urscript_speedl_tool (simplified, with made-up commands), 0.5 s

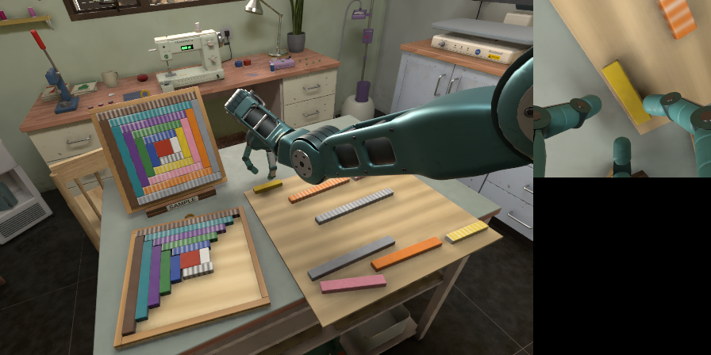R -35 509 713, 0 100 0, -60 0 -80, 47, tips 0 -31 153, 27 16 153, -28 16 152. Base. Camera 583, -4 60 80, 100 7 0

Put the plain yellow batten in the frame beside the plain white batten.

speedl(in_tool([-0.002, 0.004, 0.078, 0.01, -0.02, -0.02]), a=5)
rq_move(174)
set_thumb([0.000, 0.000, 0.000])
set_index([0.000, 0.000, 0.000])
set_middle([0.000, 0.000, 0.000])
set_base([0.000, 0.000, 0.000])
